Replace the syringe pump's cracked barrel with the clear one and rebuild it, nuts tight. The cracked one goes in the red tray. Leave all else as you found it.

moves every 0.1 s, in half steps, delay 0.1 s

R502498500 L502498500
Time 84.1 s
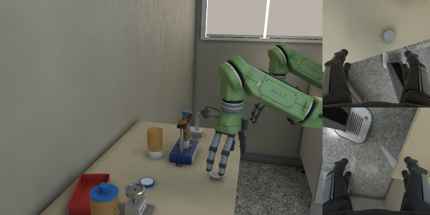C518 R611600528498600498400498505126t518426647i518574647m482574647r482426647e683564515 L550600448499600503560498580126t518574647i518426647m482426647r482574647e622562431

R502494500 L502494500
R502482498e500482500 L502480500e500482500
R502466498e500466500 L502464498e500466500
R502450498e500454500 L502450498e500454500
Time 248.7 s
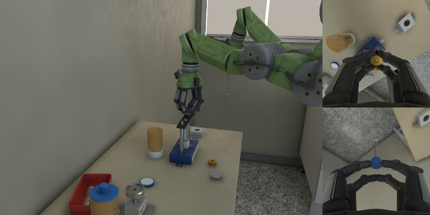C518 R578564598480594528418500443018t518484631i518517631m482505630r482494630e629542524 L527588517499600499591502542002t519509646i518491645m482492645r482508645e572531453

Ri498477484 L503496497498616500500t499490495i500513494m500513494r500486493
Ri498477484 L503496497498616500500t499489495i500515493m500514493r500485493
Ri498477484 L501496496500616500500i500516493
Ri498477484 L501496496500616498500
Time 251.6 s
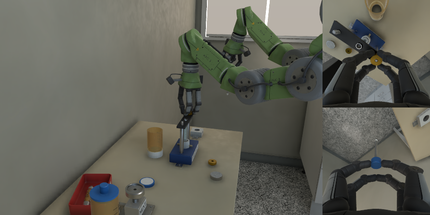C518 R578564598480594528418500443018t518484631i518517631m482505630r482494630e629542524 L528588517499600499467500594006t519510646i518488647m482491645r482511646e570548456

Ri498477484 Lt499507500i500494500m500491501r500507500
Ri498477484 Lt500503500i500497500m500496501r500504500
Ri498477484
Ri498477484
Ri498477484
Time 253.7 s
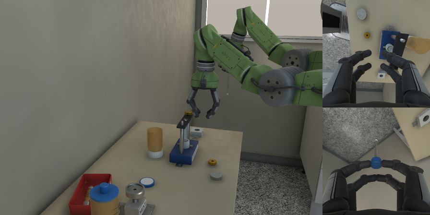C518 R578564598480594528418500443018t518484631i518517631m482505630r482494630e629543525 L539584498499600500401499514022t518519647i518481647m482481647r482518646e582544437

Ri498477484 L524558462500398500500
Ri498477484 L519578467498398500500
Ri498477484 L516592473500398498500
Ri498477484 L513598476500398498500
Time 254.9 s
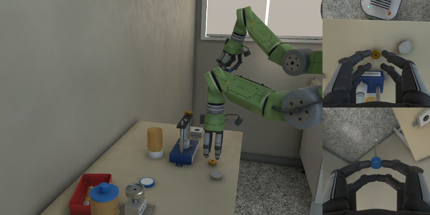C518 R578564598480594528418500443018t518484631i518517631m482505630r482494630e629543525 L547615486500600500471500404022t518519647i518481647m482481647r482518646e591553423

Ri498477484e500494500 L500512498e500498500
Ri498477484 L500522498
Ri498477484 L500530498
Ri498477484 L500530498
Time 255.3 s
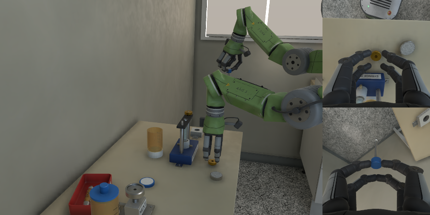C518 R578564598480594528418500443018t518484631i518517631m482505630r482494630e629542524 L547618486500600500471500404022t518519647i518481647m482481647r482518646e591553423

Ri498477484 L500524498
Ri498477484 L502514498
Ri498477484 L502506498
Ri498477484
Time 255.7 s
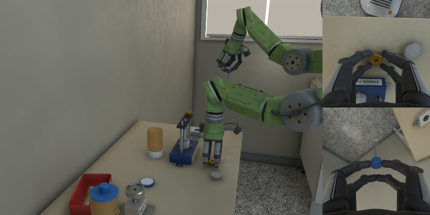C518 R578564598480594528418500443018t518484631i518517631m482505630r482494630e629542524 L547623486500600500471500404022t518519647i518481647m482481647r482518646e591555424

Ri498477484
Ri498477484 Lt500495500i500505500m500506500r500495500
Ri498477484
Ri498477484 Lt500495500i500506500m500506500
Ri498477484 Lt500495500i500505500m500505500r500495500
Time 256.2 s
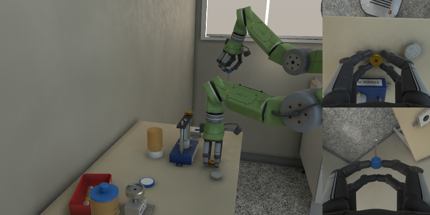C518 R578564598480594528418500443018t518484631i518517631m482505630r482494630e629542524 L547623486500600500471500404016t518516647i518484647m482484647r482516647e591555423

Ri498477484 Lt500498499i500504498m500504498r500497499
Ri498477484 Lt500494498i500509496m500509496r500491497
Ri498477484 L500492498i500508497m500508497
Ri498477484 L500480498i500506498
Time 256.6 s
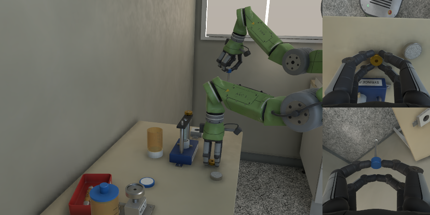C518 R578564598480594528418500443018t518484631i518517631m482505630r482494630e629542524 L547623486500600500471500404006t518512646i518489646m482490646r482511646e591555423

Ri498477484 L500472498
Ri498477484 L500468498
Ri498477484 L500474498i500505498
Ri498477484 Lt500496499m500505498
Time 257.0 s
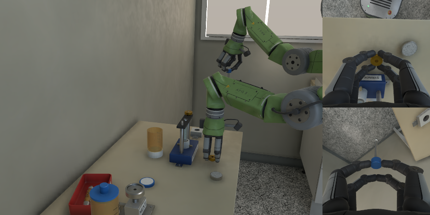C518 R578564598480594528418500443018t518484631i518517631m482505630r482494630e629542524 L547618486500600500471500404004t519510646i518491645m482491645r482510645e591553423

Ri498477484 Li500506498r500494498
Ri498477484 Lm500506498
Ri498477484 Li500507498
Ri498477484
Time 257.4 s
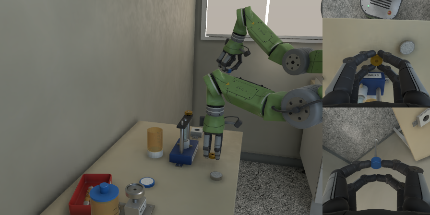C518 R578564598480594528418500443018t518484631i518517631m482505630r482494630e629542524 L547617486500600500471500404003t519510646i518491645m482492645r482510646e591553423

Ri498477484 L501496496502498500500
Ri498477484 L500486498502484500500
Ri497477484 L498472498500468500500t499495498r500493497
Ri497477484 L494450499500444500500
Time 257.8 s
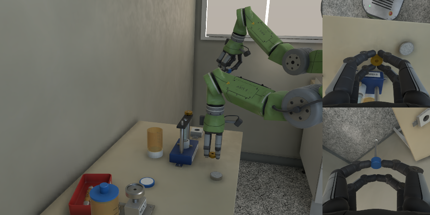C518 R578564598480594528418500443018t518484631i518517631m482505630r482494630e629542524 L546615486500600500478500402002t519510646i518492646m482492645r482510646e591552423

Ri497477484 L490434500500422500500
Ri497477484 L490426500500412498500e490466510
Ri497477484e500496500 L490424500500408498500e487482512
Ri497477484e500494500 L485426501500406498500e485492515
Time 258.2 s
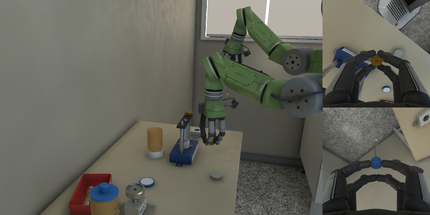C518 R578564598480594528418500443018t518484631i518517631m482505630r482494630e629542524 L544602487501600501533500406002t519510646i518491646m482492646r482509645e590546424

Ri497477484 L484432501500406498500e482486519
Ri497477484 L477440501500406498500e479480520
Ri497477484 L472450504498404498500e477480522
Ri497477484e498506502 L466462505498402498500e472482525
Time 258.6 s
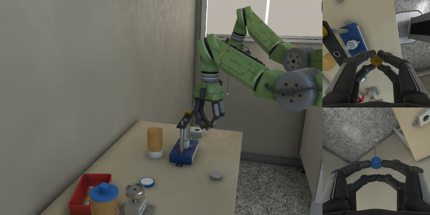C518 R578564598480594528418500443018t518484631i518517631m482505630r482494630e630541524 L540588488501600502585500448002t519510646i518491646m482492646r482509645e587543427

Ri497477484 L460470506498402498500e471480522
Ri497477484 L452480506500400498500e466478525
Ri497477484 L447486507500398498500
Ri497477484 L445494509500400498500
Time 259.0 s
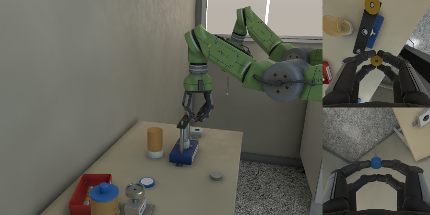C518 R578564598480594528418500443018t518484631i518517631m482505630r482494630e629541524 L531583489502600502598498517002t519510646i518491646m482492646r482509645e581539432

Ri497477484 L447498509500406498500
Ri497477484 L458500505500428500500
Ri497477484 L473500502500454500500
Ri497477484 L488500499500476500500
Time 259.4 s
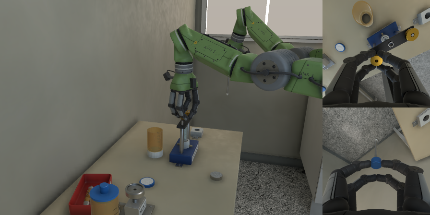C518 R578564598480594528418500443018t518484631i518517631m482505630r482494630e630541524 L521583491503600502572497570002t519510646i518491646m482492646r482509645e574533436

Ri497477484
Ri497477484
Ri497477484
Ri497477484 L500498498500500502500
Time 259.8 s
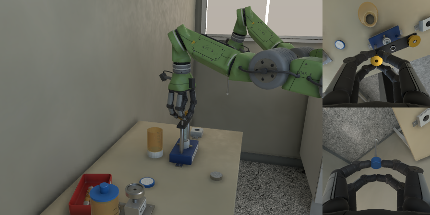C518 R578564598480594528418500443018t518484631i518517631m482505630r482494630e630541524 L520583492503600502567497574002t519510646i518491646m482492646r482509645e573532437

Ri497477484 L500500498500488502500
Ri497477484 L503504497500476502500i500507497m500506498r500494498
Ri497477484 L505508495500470502500
Ri497477484 L505512497500472502500e504510499
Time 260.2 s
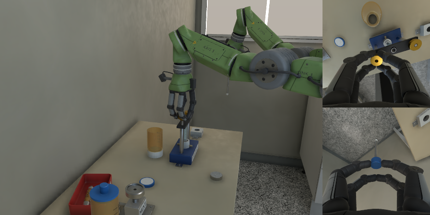C518 R578564598480594528418500443018t518484631i518517631m482505630r482494630e630541524 L520583492501600502558498581002t519510646i518491646m482492646r482509646e573532436

Ri497477484 L503514497500482502500e502512500
Ri497477484e497500503 L502514498500502502500e500514500
Ri497477484 L500508498502548502500
Ri497477484 L500504498502594502500
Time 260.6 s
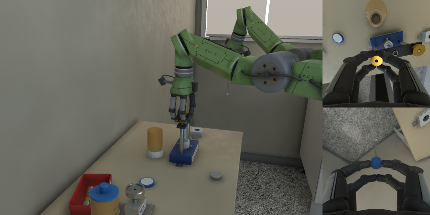C518 R578564598480594528418500443018t518484631i518517631m482505630r482494630e629542524 L520586492500600502554499584002t519510646i518492646m482492646r482510646e574534436

Ri497477484 L503498497500618502500
Ri497477484 L503498497500622502500
Ri497477484 L503498497500624502500t500497499i500506498m500505498
Ri497477484 L503498497502624502500i500505498r500495498
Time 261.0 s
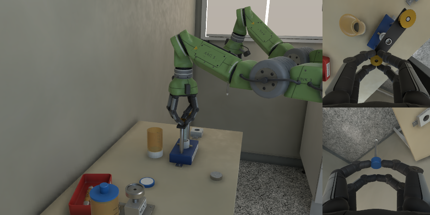C518 R578564598480594528418500443018t518484631i518517631m482505630r482494630e629542524 L520587492500600502599500517002t519509646i518491646m482492646r482509646e574538436

Ri497477484 L503498497502622502500t500498499m500504498
Ri497477484 L501498496500622502500i500504499m500503499r500496499
Ri497477484 L501498496499624504500t499500500i500503499m500502499r500498499
Ri497477484 L503498497499624504500
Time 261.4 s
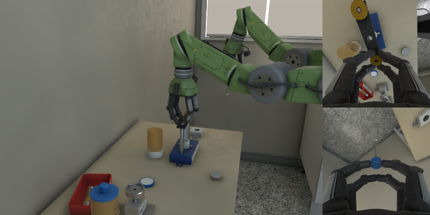C518 R578564598480594528418500443018t518484631i518517631m482505630r482494630e630542524 L520587492500600502575501433003t519509646i518490646m482492646r482509646e573541437

Ri497477484 L503498497500622502500r500498499
Ri497477484 L501500496500622502500
Ri497477484 L501500496502622502500
Ri497477484 L501498496500622502500r500497499
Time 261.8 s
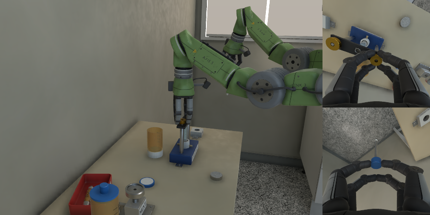C518 R578564598480594528418500443018t518484631i518517631m482505630r482494630e629542524 L520587492500600502495502400003t519509646i518490646m482491646r482510646e573545438

Ri497477484 L501498496500624502500t500499499e496504501
Ri497477484 L501500496499624504500i500504498m500504499
Ri497477484 L501498496501622504500e500502502
Ri497477484 L501498496500622502500t500497499i500507497m500506498r500494498e500498502
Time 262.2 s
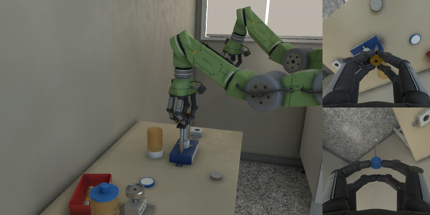C518 R578564598480594528418500443018t518484631i518517631m482505630r482494630e630541524 L520587492500600502419501441003t519509645i518490646m482491646r482510646e572547438

Ri497477484 L501498494500622502500m500507497r500493497e497498503
Ri497477484 L501498496502624502500t499496499i500508497e498502502
Ri497477484 L501498496501624504500e500502502
Ri497477484 L501498496501622504500i500507498e500500502
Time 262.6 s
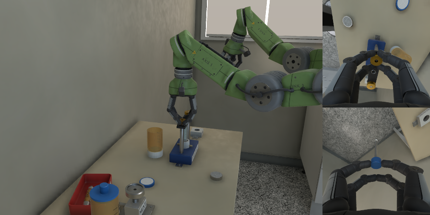C518 R578564598480594528418500443018t518484631i518517631m482505630r482494630e630541524 L520587492500600502404500526001t519509646i518491646m482492646r482509646e572547438

Ri497477484 L501498496499622504500t500498499i500505498m500505498r500495498e498498502
Ri497477484 L501498496500622502500t500499500i500504499m500503499r500496499
Ri497477484 L501498496500624502500i500502499m500502499r500497499
Ri497477484 L501498496502616502500t499500499m500501499r500498499
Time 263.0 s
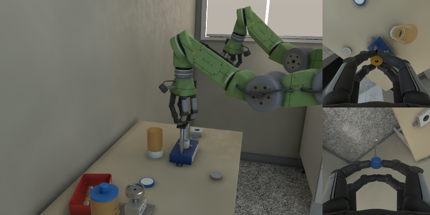C518 R578564598480594528418500443018t518484631i518517631m482505630r482494630e630541524 L520587492500600502459498591002t519509646i518491646m482492646r482510646e572547438

Ri497477484 L501500496502574502500t499501500i500500499m500499500r500499500
Ri497477484 L501500496500530500500t499504500i500496500m500495500r500503500
Ri497477484 L501498496500506500500t500506501i500493501m500492501r500505501
Ri497477484 Li500493501m500492501r500506501
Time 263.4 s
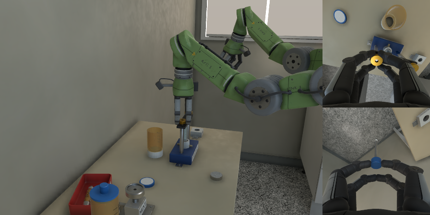C518 R578564598480594528418500443018t518484631i518517631m482505630r482494630e630541524 L520587492500600502504498600007t519512646i518489646m482490646r482512646e572550439

Ri497477484 Lt500504500r500505500
Ri497477484 Li500498500m500498500
Ri497477484 L500498498500492500500r500501500
Ri497477484 L502498498500450500500t500499500
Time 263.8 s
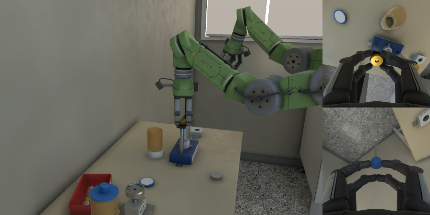C518 R578564598480594528418500443018t518484631i518517631m482505630r482494630e630541524 L520587491500600502503498600017t519517646i518483647m482484647r482517647e572550438

Ri497477484 L502496498500406498500t500499500r500499500
Ri497477484 L503498497500382498500
Ri497477484 L501498496500376498500
Ri497477484 L500498498500376498500
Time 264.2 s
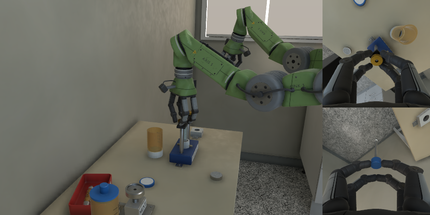C518 R578564598480594528418500443018t518484631i518517631m482505630r482494630e630541524 L520587492500600502440498580016t519516646i518484647m482484646r482516647e572547438

Ri497477484 L500498498501378496500
Ri497477484 L500500498501378496500
Ri497477484 L503500497500376498500
Ri497477484 L503498497500376498500
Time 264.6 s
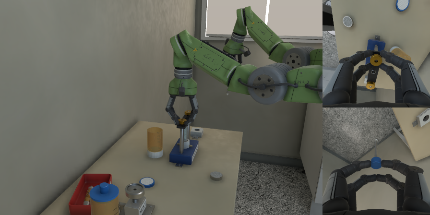C518 R578564598480594528418500443018t518484631i518517631m482505630r482494630e630541524 L520587492500600502400500503016t519516646i518484647m482484646r482516647e573542437

Ri497477484 L503498497500378498500
Ri497477484 L500498498500378498500
Ri497477484 L500498498501376496500
Ri497477484 L500498498501376496500e498486500
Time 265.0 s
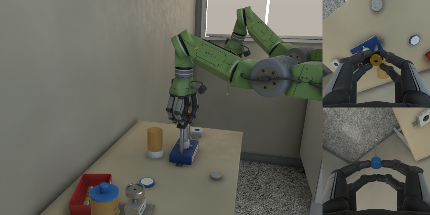C518 R578564598480594528418500443018t518484631i518517631m482505630r482494630e630541524 L520587492500600502436501424016t519516646i518484647m482484646r482516647e574537436

Ri497477484 L501500496500378498500
Ri497477484 L501500496500378498500e500492500
Ri497477484 L503498497501376496500
Ri497477484 L500498498501376496500e498494502
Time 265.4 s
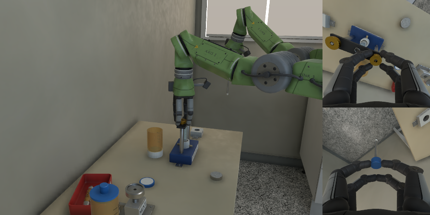C518 R578564598480594528418500443018t518484631i518517631m482505630r482494630e630541524 L520587492500600502519502402016t519516646i518484647m482484646r482516647e574534436

Ri497477484e497500503 L500498498500378498500e497506503
Ri497477484 L500498498500378498500
Ri497477484 L503498497500376498500
Ri497477484 L503500497501376496500
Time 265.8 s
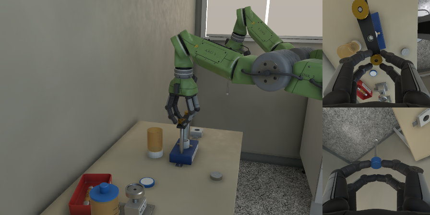C518 R578564598480594528418500443018t518484631i518517631m482505630r482494630e630541524 L520587492500600502589501454016t519516646i518484647m482484646r482516647e574533436

Ri497477484 L501498496501378496500
Ri497477484 L500498498500378498500
Rt500514492i497477484 L500498498500384498500t500498500i500503500m500503500r500497500
Ri497477484 L502500498500426498500t500496500i500505500m500505500r500495500
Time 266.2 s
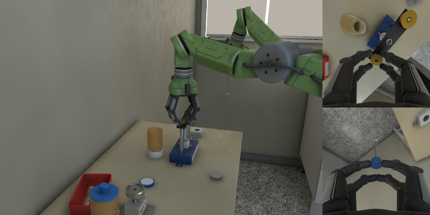C518 R578564598480594528418500443018t518484631i518517631m482505630r482494630e630541524 L520587492500600502592499540016t519516646i518484647m482484646r482516647e575528435

Ri497477484 L501498496500472500500t500496500r500495500
Ri497477484 Lt500499499i500502499m500502499r500498499
Ri497477484 L501498496500510500500t500494498i500509497m500508497r500491497
Ri497477484 L503498497500552502500t500493497i500511495m500510495r500489495
